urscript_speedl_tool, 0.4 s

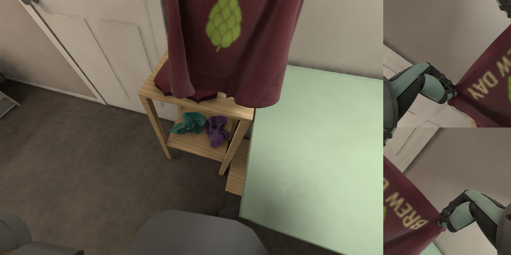R 167 25 366, 3 93 38, 7 -38 92, 0, tips 12 22 104, 17 34 102, 3 36 104. L -29 26 396, 9 93 36, -23 37 -90, 0, tips 14 -25 103, 18 -36 103, 4 -34 103. Base. Camera 476, -3 85 53, 100 3 0

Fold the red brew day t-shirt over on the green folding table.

speedl(in_tool([-0.008, -0.001, 0.001, 0.00, 0.01, 0.00]), a=5) # right
rq_move(255) # right
set_thumb([0.000, 0.000, 0.000]) # right
set_index([0.000, 0.000, 0.000]) # right
set_middle([0.000, 0.000, 0.000]) # right
speedl(in_tool([0.008, -0.001, 0.000, 0.00, -0.01, 0.00]), a=5) # left
rq_move(255) # left
set_thumb([0.000, 0.000, 0.000]) # left
set_index([0.000, 0.000, 0.000]) # left
set_middle([0.000, 0.000, 0.000]) # left
set_base([-0.005, 0.091, -0.066])
